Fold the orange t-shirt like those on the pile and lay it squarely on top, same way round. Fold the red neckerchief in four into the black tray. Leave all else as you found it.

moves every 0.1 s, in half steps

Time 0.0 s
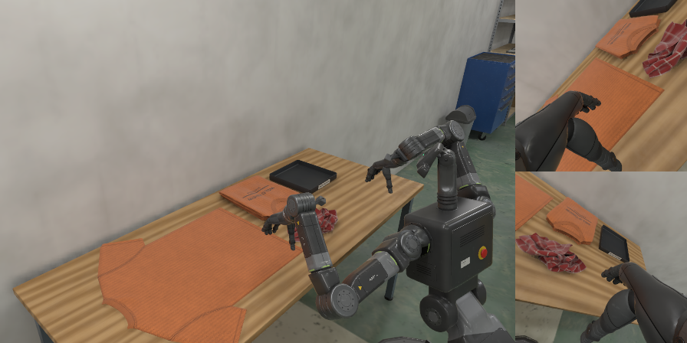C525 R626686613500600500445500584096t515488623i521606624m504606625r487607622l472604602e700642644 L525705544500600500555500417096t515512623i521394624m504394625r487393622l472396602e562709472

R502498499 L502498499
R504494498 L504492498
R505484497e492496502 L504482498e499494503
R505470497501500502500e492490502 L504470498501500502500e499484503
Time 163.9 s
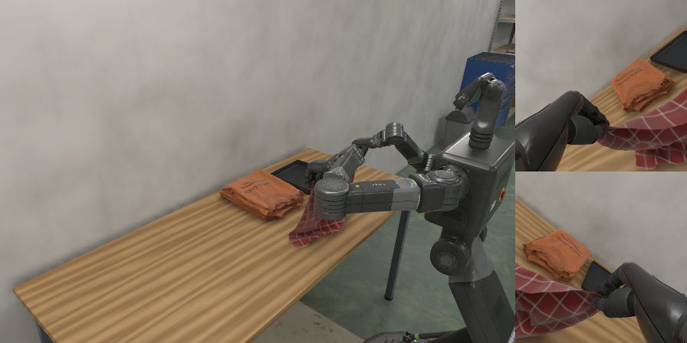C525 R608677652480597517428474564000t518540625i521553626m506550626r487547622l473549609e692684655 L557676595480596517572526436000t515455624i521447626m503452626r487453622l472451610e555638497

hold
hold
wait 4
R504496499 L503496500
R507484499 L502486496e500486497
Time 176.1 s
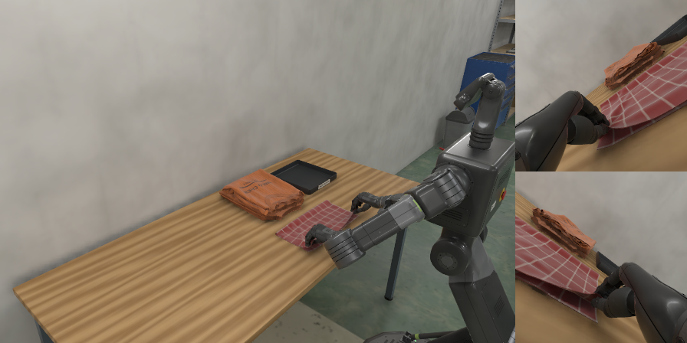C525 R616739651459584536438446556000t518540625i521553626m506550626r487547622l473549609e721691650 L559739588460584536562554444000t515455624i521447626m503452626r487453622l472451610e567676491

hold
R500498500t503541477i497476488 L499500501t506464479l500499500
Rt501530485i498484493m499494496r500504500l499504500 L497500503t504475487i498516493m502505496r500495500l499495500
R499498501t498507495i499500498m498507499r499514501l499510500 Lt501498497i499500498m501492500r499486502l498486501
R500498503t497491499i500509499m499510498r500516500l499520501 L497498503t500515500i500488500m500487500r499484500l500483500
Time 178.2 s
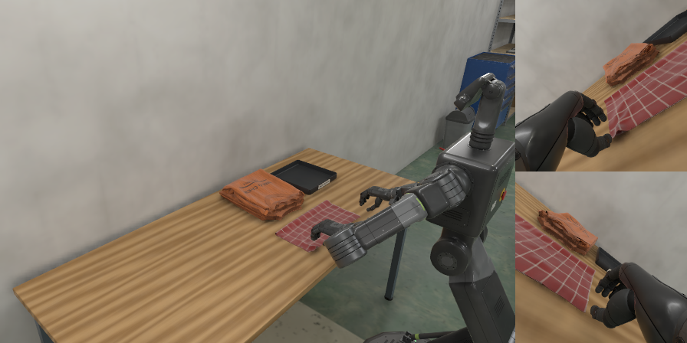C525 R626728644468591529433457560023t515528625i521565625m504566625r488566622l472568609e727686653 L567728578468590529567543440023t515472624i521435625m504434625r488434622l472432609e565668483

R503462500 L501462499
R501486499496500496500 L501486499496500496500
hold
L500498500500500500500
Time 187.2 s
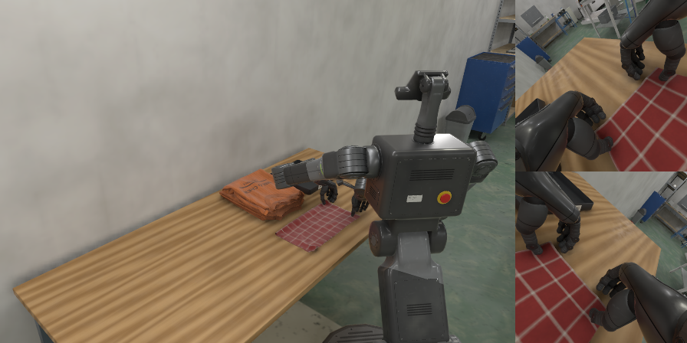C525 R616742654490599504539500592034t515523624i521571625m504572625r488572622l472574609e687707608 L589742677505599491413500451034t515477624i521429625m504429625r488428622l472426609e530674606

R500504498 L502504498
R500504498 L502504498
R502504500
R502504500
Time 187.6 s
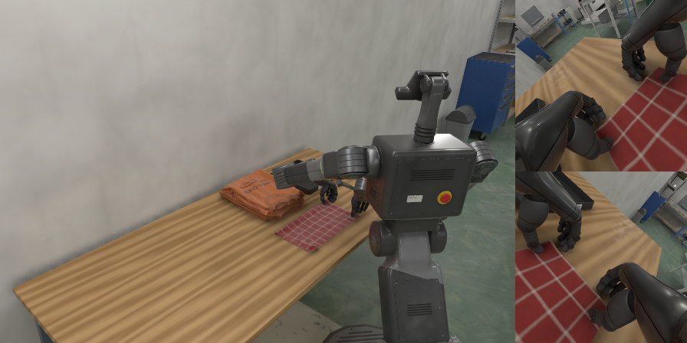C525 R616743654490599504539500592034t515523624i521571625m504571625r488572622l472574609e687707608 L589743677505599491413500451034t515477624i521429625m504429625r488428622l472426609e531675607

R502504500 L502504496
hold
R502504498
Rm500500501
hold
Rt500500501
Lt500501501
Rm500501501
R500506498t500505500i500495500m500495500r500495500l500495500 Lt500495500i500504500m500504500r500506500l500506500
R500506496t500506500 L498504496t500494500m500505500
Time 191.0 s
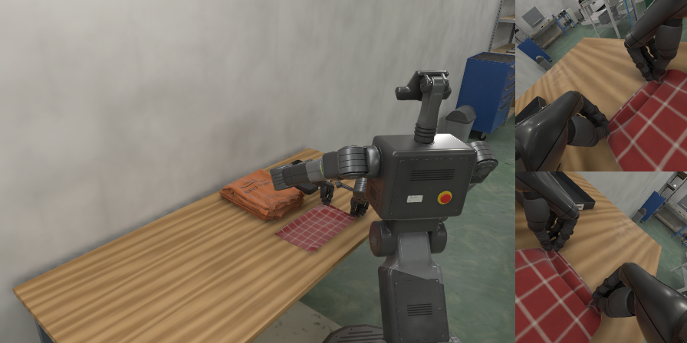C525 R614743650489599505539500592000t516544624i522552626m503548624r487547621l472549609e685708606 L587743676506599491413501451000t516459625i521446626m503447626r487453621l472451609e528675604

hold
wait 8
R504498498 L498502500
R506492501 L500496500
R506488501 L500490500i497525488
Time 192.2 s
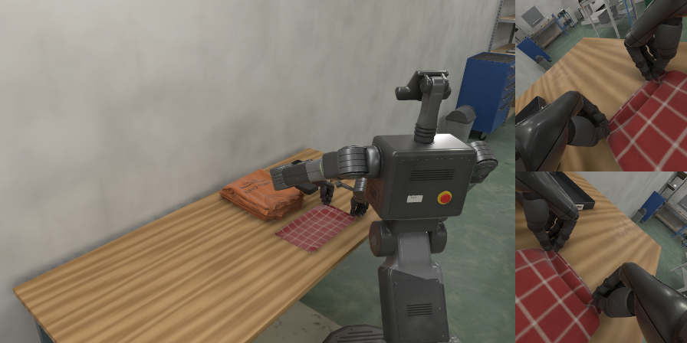C525 R614743650489599504539500592000t516544624i522552626m503549624r487547621l472549609e686708606 L587742675506599491413500451000t516459625i521446626m502448626r487453621l472451609e528674604

R506484501 L502484500
R506478501 L504478502
R506472501t504533482i497477489m502492496 L504472502
R506468503t503527487i497481492m502494497 L504468504t503468483i497522490m502507496
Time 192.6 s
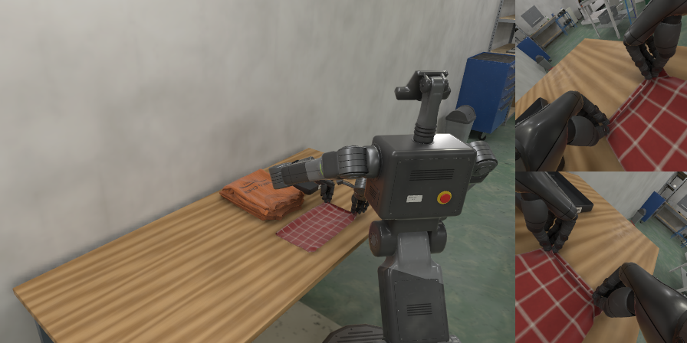C525 R615739651490599504539500592000t515544624i522552626m503549624r487547621l472549609e686707607 L587739676505599491413500451000t516457624i523445627m503451624r487453621l472451609e528673605

R506468503t502519492i498485494m502496498 L504468504t503468484
R506470501t502517493i498486494 L504470502t504465481i497524489m502508496
R504472500t501520492i497485494m501495498 L504472502t505462478i498527487m502509495
R504480500t501519492i497486494 L504480502m501509495
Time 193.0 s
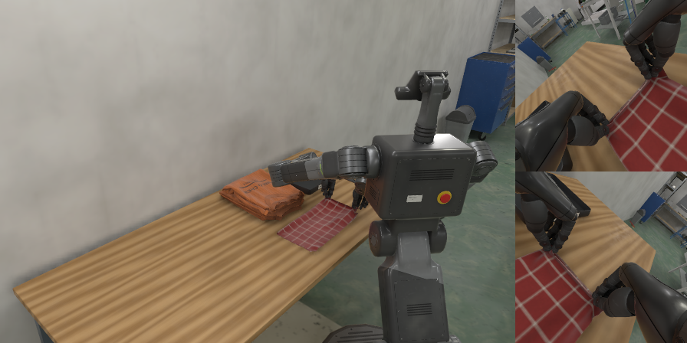C525 R616733652490599504540500592000t516544624i522552626m504550625r487547621l472549609e685706609 L588733677505599491413500451000t516457624i521445627m505451625r487453621l472451609e527671605

L502490500
Rt501520491i497484493 L500496498
R502498498t501518492i496486494 Lt503468483i497523490m502507496
Lt502476489i498519493m502505498
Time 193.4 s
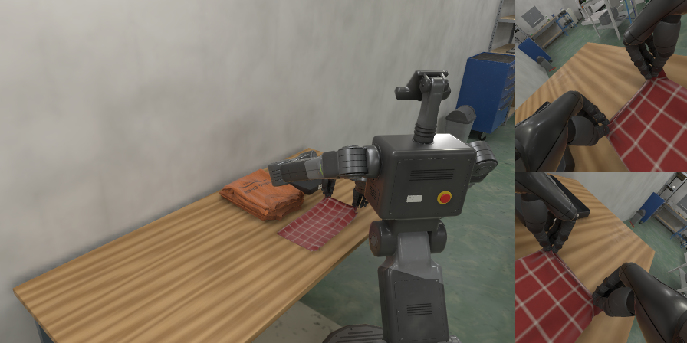C525 R616732652490599504539500592000t516544624i522552626m504550625r487547621l472549609e685706609 L588732677505599491413500451000t516457624i522445627m503451624r487453621l472451609e527670605

Rt502522490i497484493m500494497 Lt501477490i498518493
Rt501520491i496485494 Lt501479492i497516494m500505498
Rt501518492i498486494m501495497 Lt500479492
Rt502521491i502483494m502494497 Lt501474489i496517493m501506497
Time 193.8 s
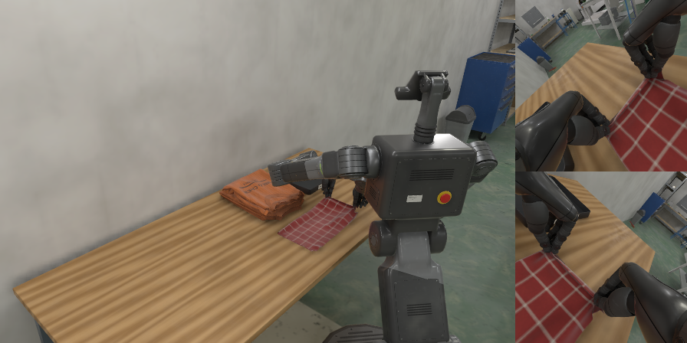C525 R616732652490599504539500592000t516545624i519552626m503550626r487547621l472549609e685706609 L588732677505599491413500451000t516458625i522447626m503451625r487453621l472451609e527670605

Rt502525488i500481492m502492496 Lt502471487i497519492
Rt502528486i497479491m501491495 Lt503467485i498522491m502508496
Rt503531483i496477489m500489494 Lt504464482i499524490
Rt504535480i497475488 Lt503460478i496524488m501510494
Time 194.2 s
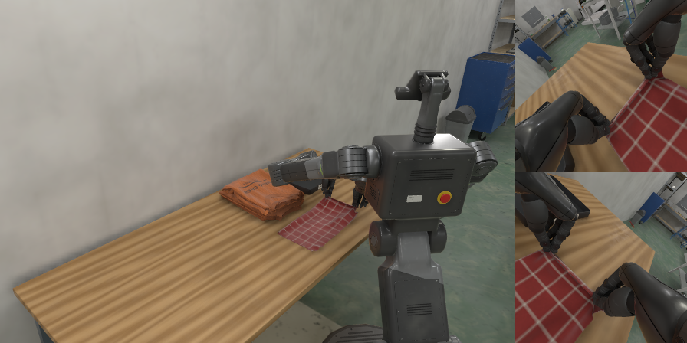C525 R616732652490599504539500592000t516545624i522552626m504550626r487547621l472549609e685706609 L588732677505599491413500451000t517458625i523447626m505450626r487453621l472451609e527670605

Rt503529485i497479491m501490495 Lt502466484i496521491m500509495
Rt502521491i497484494m502494497 Lt501475489i497518493m500507496
Rt503520491
Rt502520491 Lt501476490i497518493
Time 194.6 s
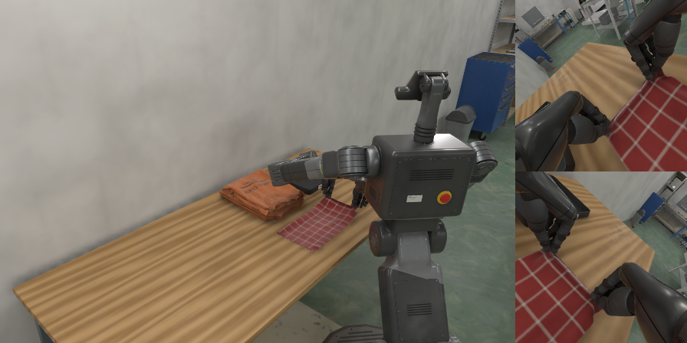C525 R616732652490599504539500592000t516547623i526548625m503551626r487547621l472549609e685706609 L587732677505599491413500451000t517457625i524447627m505450626r487453621l472451609e527670605

Rt501515494i494491496 Lt500479492i496515494m500506497
hold
Li495513495
Ri496489496
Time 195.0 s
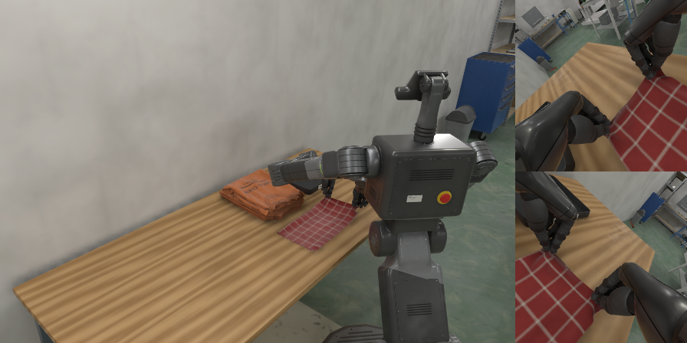C525 R616732652490599504539500592000t515548623i524549625m503551626r487547621l472549609e685706609 L587732677505599491413500451000t516457625i523447627m504450626r487453621l472451609e527670605

hold
hold
hold
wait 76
R504488502502496498500 L504488500502498498500
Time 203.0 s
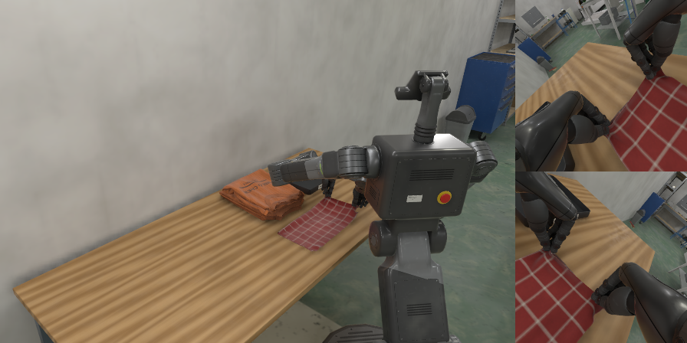C525 R616732652490599504539500592000t515548623i524548625m503551626r487547621l472549609e685706609 L588732677505599491413500451000t516457625i523447627m504450626r487453621l472451609e527670605

R508476505504494498500 L506476503504496496500
R513462511506492497500e510484523 L506460505506494497500
R515454514507492495500e511482529 L508450505507492495500
R516446516509490493500 L508442505509490493500
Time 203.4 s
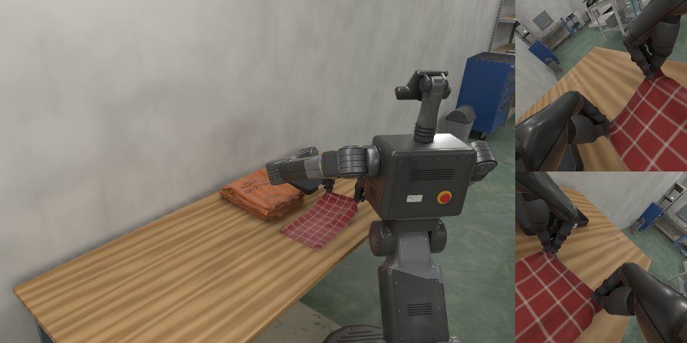C525 R618724654492599508534495594000t515548623i524548625m503551626r487547621l472549609e687703613 L589725678509599495415505447000t516457625i523447627m504450626r487453621l472451609e524668604

R516444516509488493500 L508442505509488493500
R518440516509486493500 L506440503509486493500
R520442516507486495500 L506442501507486495500e481474492
R520442516507486495500 L508440501506486497500
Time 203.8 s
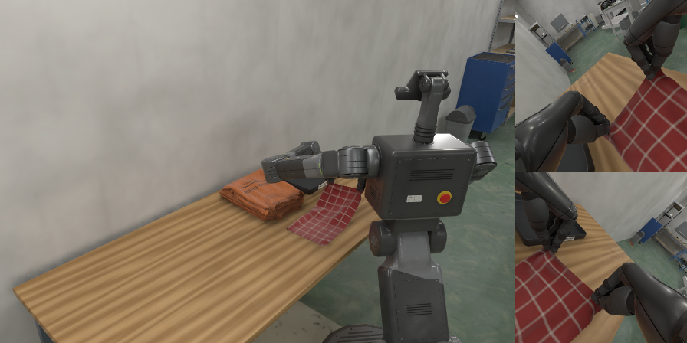C525 R621713658496599513525488596000t515548623i524548625m503551626r487547621l472549609e689699619 L590713679514599502421512440000t516457625i523447627m504450626r487453621l472451609e520665602

R518442516506484497500 L510440501506486497500
R521442514506484497500 L510442497506484497500
R521442514506484497500e521472530 L511442495506484497500
R519444512506486497500 L511444495506486497500
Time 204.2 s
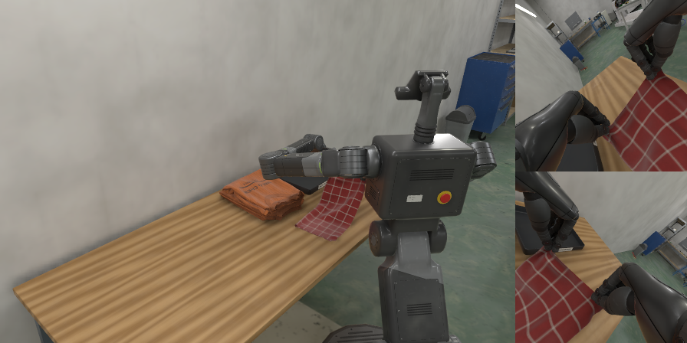C525 R625702662497598517513484598000t514548623i524548625m503551626r487547621l472549609e693695624 L592702679515599508428517432000t516457625i523447626m504450626r487453621l472451609e517660600

R519448512506486497500 L509448495504486496500
R515456510504488496500 L509456495504488496500
R513468507504492498500 L507466495504492498500
R508482501 L504482496
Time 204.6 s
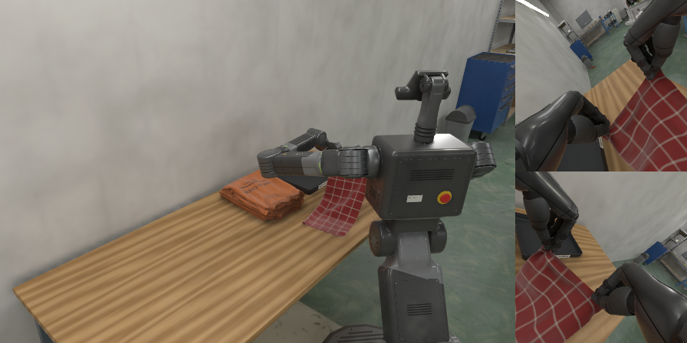C525 R627694664497598520506480598000t514548623i524548625m503551626r487547621l472549609e696691628 L593694679516598512434520428000t516457625i523447626m504450626r487453621l472451609e516658599

L502492496500498500500
R502496498 L502498498
L502498498
hold
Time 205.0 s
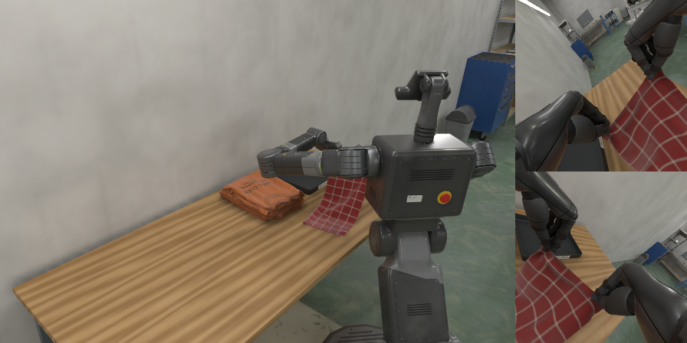C525 R627694664497598520506480598000t514548623i524548625m503551626r487547621l472549609e696690628 L593694679516598512434520427000t516457625i523447626m504450626r487453621l472451609e516658599

hold
hold
hold
hold
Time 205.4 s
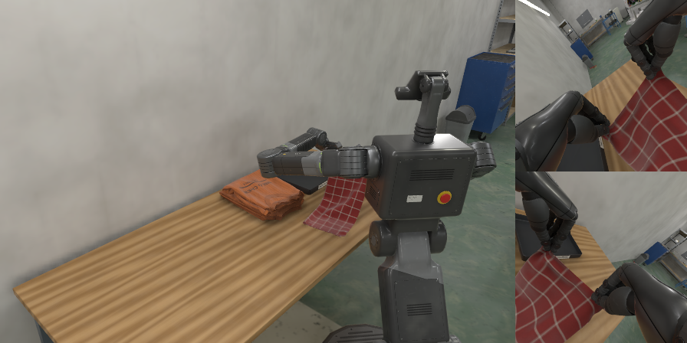C525 R627694664497598520506480598000t514548623i524548625m503551626r487547621l472549609e696690628 L593694679516598512434520428000t516457625i523447626m504450626r487453621l472451609e516658599

hold
hold
hold
R506488503502496498500 L504486498502498500500
R510476505504494498500 L506474497504494498500
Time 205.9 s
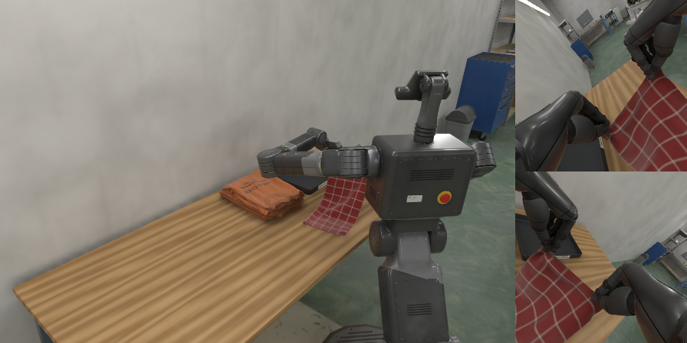C525 R628693664497598520505480598000t514548623i524548625m503551626r487547621l472549609e696690628 L593693679516598512434520427000t516457625i523447626m504450626r487453621l472451609e516657599

R515458510506490499500 L508458497506490499500
R519450512506488499500 L510450497506488499500
R520442516506486499500e522468522 L514440498506486499500
R520440516506484499500 L517438496506484499500
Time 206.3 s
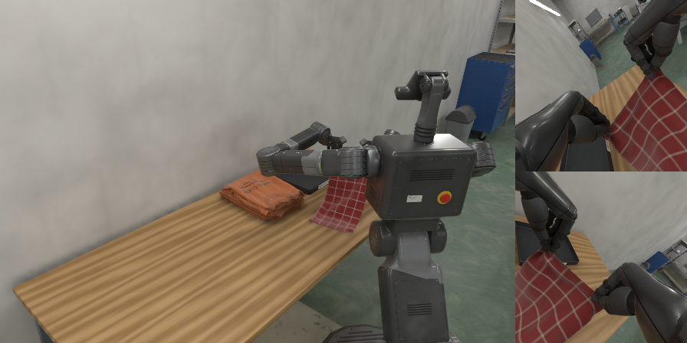C525 R630684667496597524497476597000t514548623i524548625m503551626r487547621l472549609e700686632 L594684679516597518441524423000t516457625i523447626m504450626r487453621l472451609e515655600

R520438516508484497500 L515438496508484499500e499478508
R519438514508484497500 L515436496508484497500
R519436514508486499500 L515438496508486497500
R520436516508486499500 L517436496508486499500
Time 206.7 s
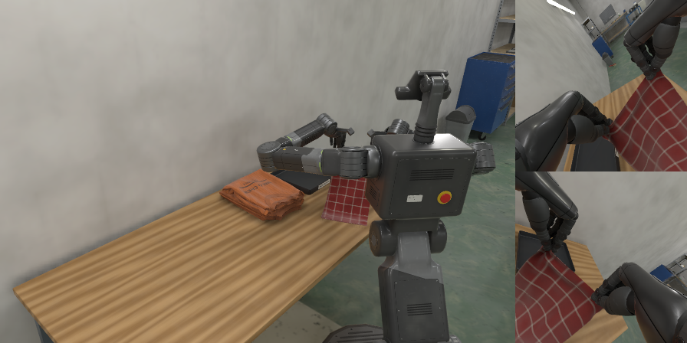C525 R634672671495596529486471595000t514548623i524548625m503551626r487547621l472549609e703679636 L597672678516596525450529419000t516457625i523447626m504450626r487453621l472451609e516651602

R520438516508486499500 L515438496508484499500
R520438516508484499500 L517436496508484499500
R519436514508484499500 L517438496506486499500
R519436514508486499500 L517436496506486501500
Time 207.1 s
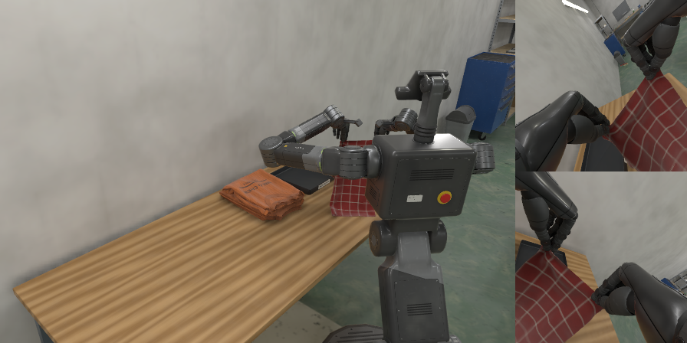C525 R637659675493594533476466591000t514548623i524548625m503551626r487547621l472549609e707673639 L600659678514594531459534415000t516457625i523447627m504450626r487453621l472451609e518648606

R517436514508486501500e519464512 L517436494508486501500
R517438514508486501500e521466510 L517436494508486501500
R517436514508486501500 L517436496508486501500
R519438514506486501500 L517436496506486501500
